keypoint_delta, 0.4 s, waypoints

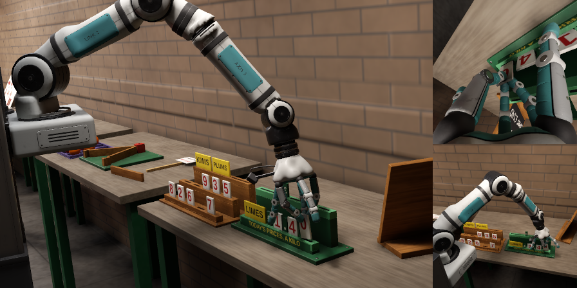R 168 487 1413, 16 96 -22, 86 -3 51, 2, tips 0 -8 146, 95 -31 143, 5 7 147, -6 8 146, -89 -29 145. Base. Camera 585, -2 20 98, 100 9 0

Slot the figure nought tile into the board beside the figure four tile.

R501506499492502501503502508t500521485i505499496m487480483r511484488l500500500 B500500500
